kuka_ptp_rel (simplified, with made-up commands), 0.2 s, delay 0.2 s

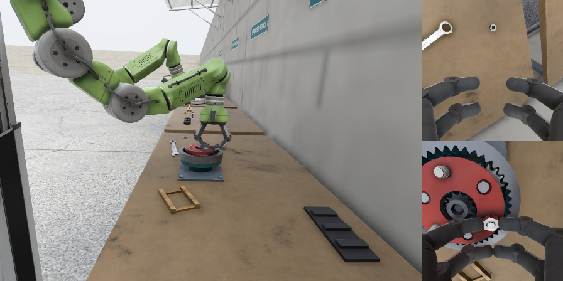R joints -19 20 18 74 107 157 152, 533 -60 87, -4 -10 -99, 92 -39 0, 15, tips 18 -17 131, 18 14 131, -18 7 128, -18 -8 128. L joints 17 -17 69 71 138 121 -11, 546 344 195, 40 13 -91, 59 72 37, 30, tips 18 23 131, 18 -23 131, -18 -22 131, -18 22 131. Torso joints 787. Base. Camera 257 -848 346, 31 91 -26, 95 -31 5

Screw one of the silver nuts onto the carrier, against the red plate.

R: PTP_REL {A1 -0.01, A2 -0.01, A3 -0.09, A4 0.08, A5 0.07, A6 -0.09, A7 0.21}
R: GRIP(27.7)
R: SET_thumb({thumb_x 0.0, thumb_y -2.7, thumb_z 0.1})
R: SET_index({index_x 0.0, index_y 2.0, index_z 0.0})
R: SET_middle({middle_x 0.0, middle_y 6.4, middle_z 1.9})
R: SET_ring({ring_x 0.0, ring_y -6.4, ring_z 1.9})
L: GRIP(29.9)
